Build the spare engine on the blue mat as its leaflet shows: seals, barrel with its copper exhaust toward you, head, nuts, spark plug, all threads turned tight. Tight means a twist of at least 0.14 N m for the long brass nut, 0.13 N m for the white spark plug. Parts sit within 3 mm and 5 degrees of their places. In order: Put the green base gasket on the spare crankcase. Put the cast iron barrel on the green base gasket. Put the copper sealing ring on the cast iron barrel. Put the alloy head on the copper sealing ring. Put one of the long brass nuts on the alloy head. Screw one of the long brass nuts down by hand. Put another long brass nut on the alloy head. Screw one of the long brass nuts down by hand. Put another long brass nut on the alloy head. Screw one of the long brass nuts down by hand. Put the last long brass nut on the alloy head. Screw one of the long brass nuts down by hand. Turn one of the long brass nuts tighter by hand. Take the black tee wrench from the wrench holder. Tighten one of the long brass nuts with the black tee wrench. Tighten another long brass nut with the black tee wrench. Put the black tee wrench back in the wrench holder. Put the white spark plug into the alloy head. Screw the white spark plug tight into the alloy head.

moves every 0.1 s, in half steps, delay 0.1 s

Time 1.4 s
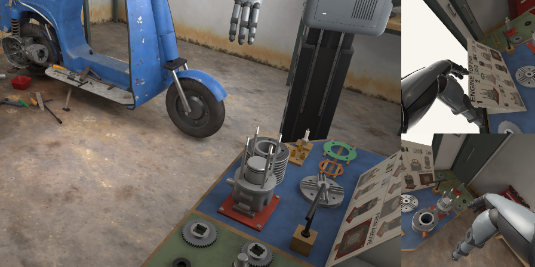C534 R540590511501600499483499401096t517487622i529606624m506607625r482607621e512552621 L661607477500600500516500599096t517513622i529394623m506393625r482393621e719614548

hold
B500500497
B500500491
B500500481
B500500470
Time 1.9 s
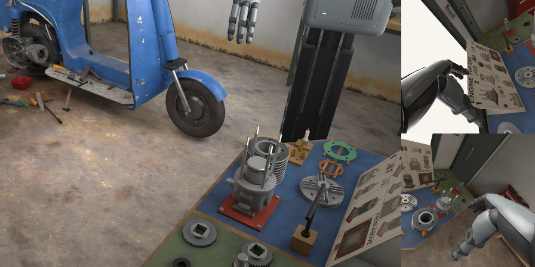C534 R537590513500600499481499402096t517487622i529606623m506607625r482607621e512552624 L658607476500600500518500598096t517513622i529394623m506393625r482393621e717614546

R497500502 L496498501 B500500461
B500500453
R497500502 B500500447
L498500501 B500500440
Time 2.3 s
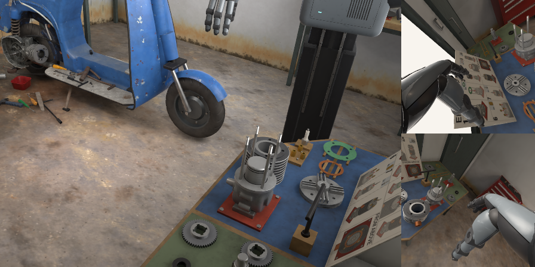C534 R521590529500600499468499405096t517487622i529606623m506607625r482607621e513551642 L636607475500600500532500595096t517513622i529394623m506393625r482393621e704614537

B500500434
R500500503 B500500429
B500500425
B500500422
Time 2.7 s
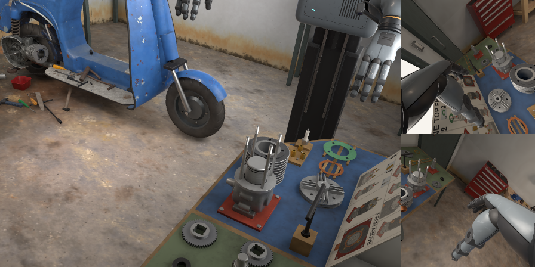C534 R502590556500600499448499414096t517487622i529606623m506607625r482607621e518551669 L603607480500600500551500586096t517513622i529394623m506393625r482393621e683614525

B500500419
B500500418
B500500419
B500500421
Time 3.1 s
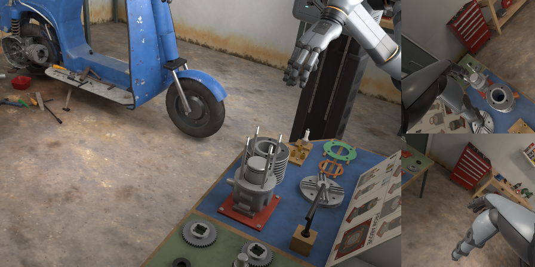C534 R488590592500600499429499430096t517487622i529606623m506607625r482607621e531551698 L567607493500600500571500571096t517513622i529394623m506393625r482393621e655614518

L500500500 B500500424
B500500427
B500500431
B500500438
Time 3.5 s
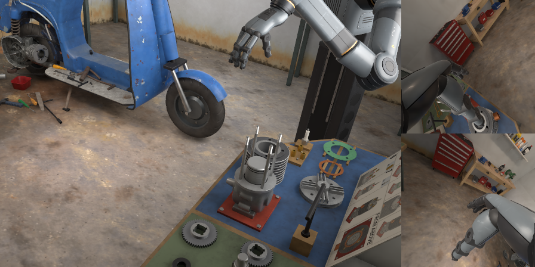C534 R484590627500600499415499447096t517487622i529606623m506607625r482607621e549551720 L538607513500600500585500553096t517513622i529394623m506393625r482393621e630614517

B500500444
B500500452
L503500498 B500500460
R500498497 B500500469
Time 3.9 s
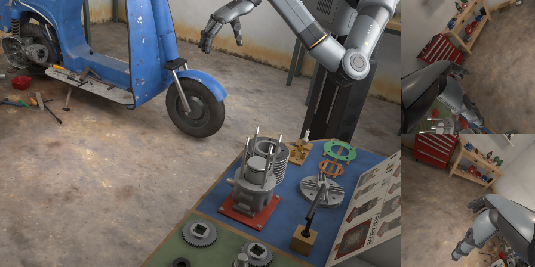C534 R485590651500600499408499461096t517487622i529606623m506607625r482607621e564551733 L522607530500600500592500540096t517513622i529394623m506393625r482393621e613614520

B500500478
R500500497 B500500487
R499500496 L502500496
B503500500
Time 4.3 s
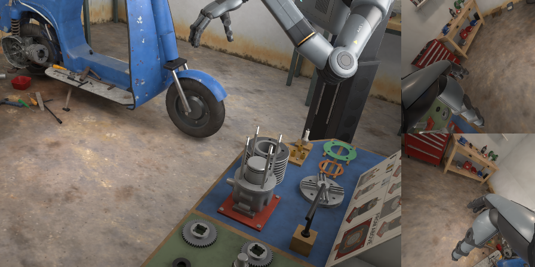C534 R486590658500600499406499465096t517487622i529606623m506607625r482607621e568552737 L517607535500600500593500536096t517513622i529394623m506393625r482393621e608614522

B508500501
B514500501
B519500500
B524500500
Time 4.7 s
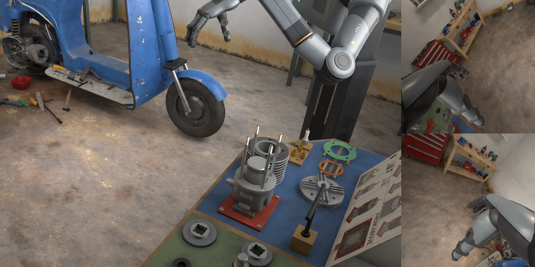C534 R481590656499600499406499465096t517487622i529606623m506607625r482607621e562552734 L513606533499600500593501536096t517513622i529394623m506393625r482393621e603614519

B529500500
B534500499
B538500499
B542500499
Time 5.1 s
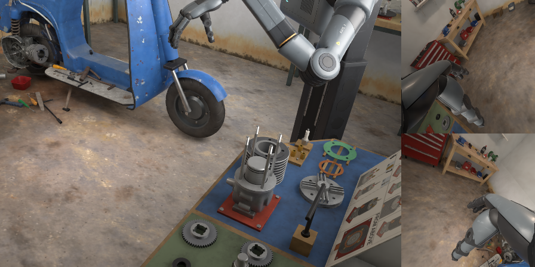C534 R467590651499600499406499465096t517487622i529606623m506607625r482607621e549552729 L499606528499600500593501536096t517513622i529394623m506393625r482393621e589614514

B546500499
B551500499
B555500499
B557500499
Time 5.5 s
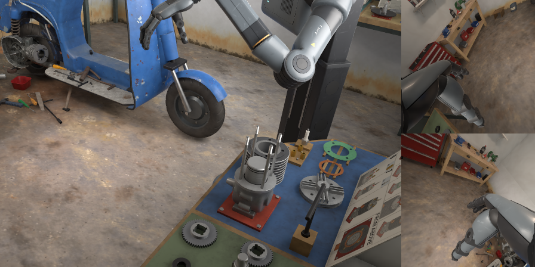C534 R447590643499600499406499465096t517487622i529606623m506607625r482607621e528552722 L478606521500600500593501535096t517513622i529394623m506393625r482393621e568614507

B560500499
B563500499
B565500499
B567500499
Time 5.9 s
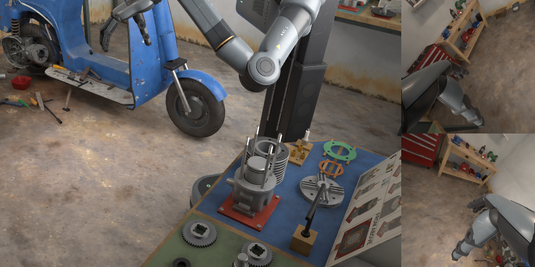C534 R421590634499600499406499465096t517487622i529606623m506607625r482607621e503552713 L452607511500600500594500535096t517513622i529394623m506393625r482393621e542614497

B570500499
B571500499
B572500499
B572500499
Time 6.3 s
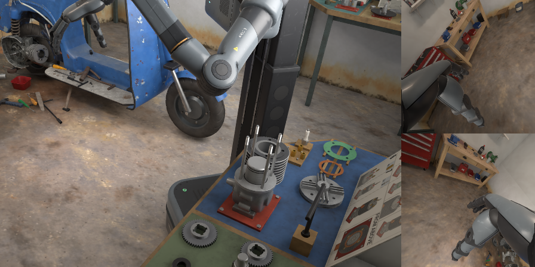C534 R391590624499600499406499466096t517487622i529606623m506607625r482607621e474552702 L422607501500600500594500535096t517513622i529394623m506393625r482393621e513614487

B571500499
B571500499
B571500499
B570500499
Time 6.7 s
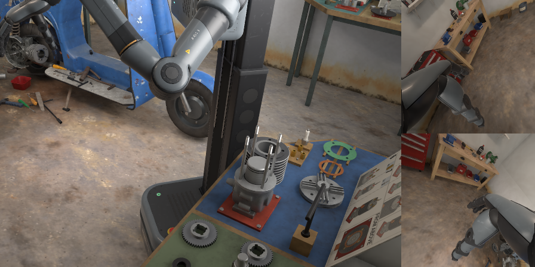C534 R362590613500600499406499466096t517487622i529606623m506607625r482607621e445552691 L392607491500600500594500535096t517513622i529394623m506393625r482393621e483614476

B569500499
B566500499
B565500499
B561500499
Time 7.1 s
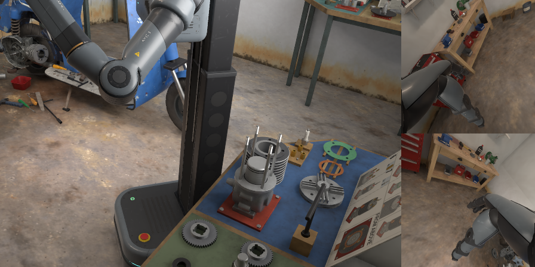C534 R334590604500600499406499466096t517487622i529606623m506607625r482607621e417552682 L364607481500600500594500534096t517513622i529394623m506393625r482393621e455614466

B559500499
B556500499
B552500499
B549500499
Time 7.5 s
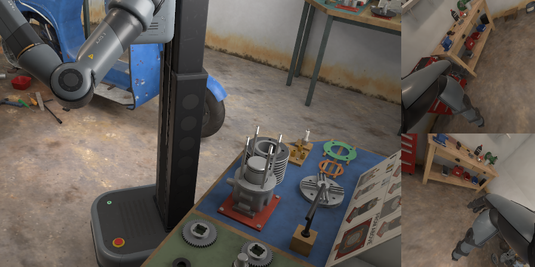C534 R311590596500600499406499466096t517487622i529606623m506607625r482607621e394552673 L340607473500600500594500534096t517513622i529394623m506393625r482393621e431614458

B544500499
B540500499
B535500500
B532500500
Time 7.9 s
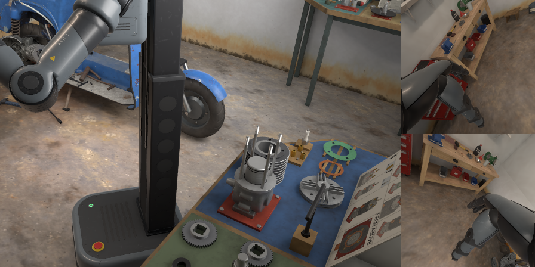C534 R294590590500600499406499467096t517487622i529606623m506607625r482607621e377552668 L323607467500600500594500534096t517513622i529394623m506393625r482393621e414614452

B526500500
B521500500
B516500500
B511500500
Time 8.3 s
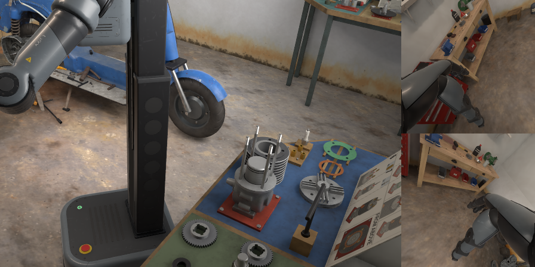C534 R284590587500600499406499467096t517487622i529606623m506607625r482607621e368552664 L314607464500600500594500534096t517513622i529394623m506393625r482393621e405614449

B506500500
B502500501
B500500505
B499500511
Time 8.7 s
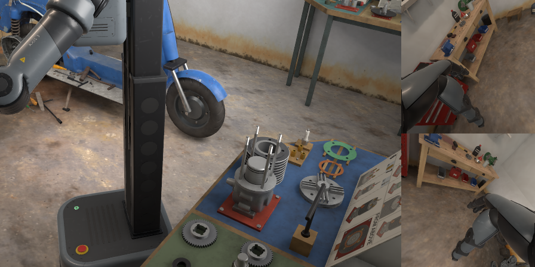C534 R283590586500600499406499466096t517487622i529606623m506607625r482607621e366552664 L313607463500600500594500534096t517513622i529394623m506393625r482393621e403614448

B499500518
B500500524
R500500497 L500500497 B500500530
R500500497 L500500497 B500500534
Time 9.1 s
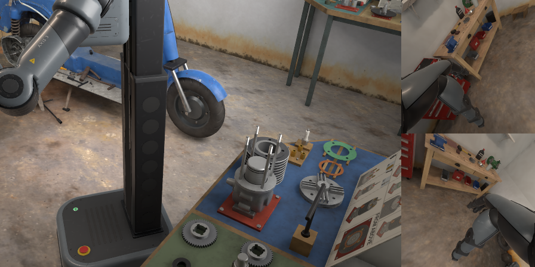C534 R282590576500600499408499460096t517487622i529606623m506607625r482607621e360552659 L320607455500600500591500540096t517513622i529394623m506393625r482393621e411614446

B500500539
B500500543
R500500497 L502500499 B500500548
R500500497 B500500553
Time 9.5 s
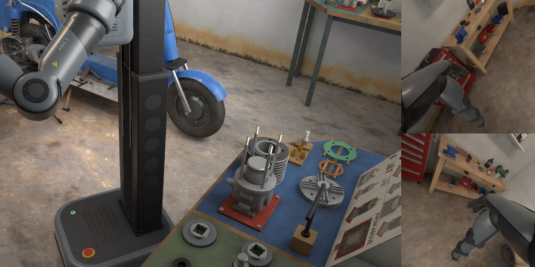C534 R281590555500600499414499449096t517487622i529606623m506607625r482607621e347552648 L334607440500600500585500552096t517513622i529394623m506393625r482393621e426614443

L502500499 B500500558
B500500562
B500500565
B500500568
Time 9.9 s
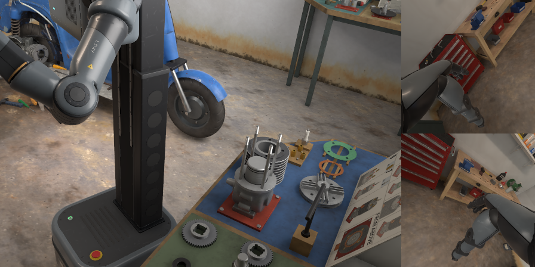C534 R284590526500600499425499434096t517487622i529606623m506607625r482607621e331552629 L358607423500600500574500567096t517513622i529394623m506393625r482393621e447614443

L502500499 B500500573
R502500499 L502500499 B500500576
B500500578
B500500580
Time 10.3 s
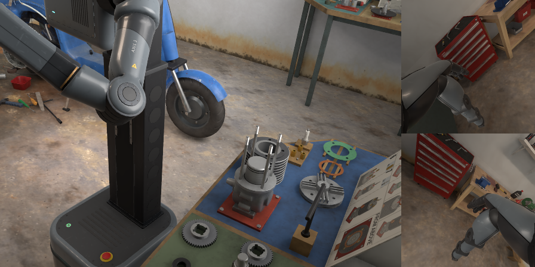C534 R295590492500600499442499418096t517487622i529606623m506607625r482607621e318552603 L390607408500600500557500582096t517513622i529394623m506393625r482393621e473614448

B500500582
B500500584
B500500584
B500500585
